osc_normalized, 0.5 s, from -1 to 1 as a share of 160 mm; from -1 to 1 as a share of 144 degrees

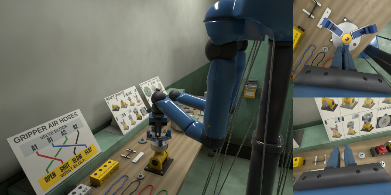R 581 -128 1059, 82 1 -58, 2 -100 0, 17. L 399 107 1028, 11 -15 -98, -88 -48 -2, 9. Base. Camera -56 989 1542, 49 -82 -29, -86 -50 -3

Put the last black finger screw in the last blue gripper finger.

[0.000, 0.000, 0.000, 0.000, 0.000, 0.000, 0.65, -0.075, 0.001, -0.069, 0.000, 0.005, 0.017, 1.00, 0.000, 0.000, 0.000]
